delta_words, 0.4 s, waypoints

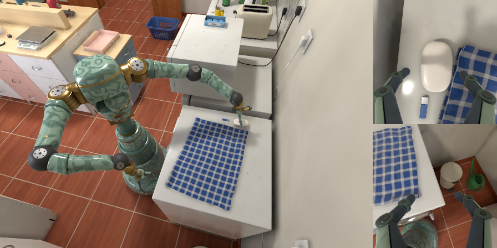R -177 796 227, 56 77 -31, -49 0 -87, 51, tips 0 -31 96, 0 31 97. L 287 883 625, 33 94 -6, -16 0 -99, 64, tips 0 38 96, 0 -37 97. Camera 1784, -3 83 56, 100 3 0

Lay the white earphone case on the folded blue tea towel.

R right 0 open 1t500500500i500501500 L right 2 down 27 near 4 close 1t500501500i500500500
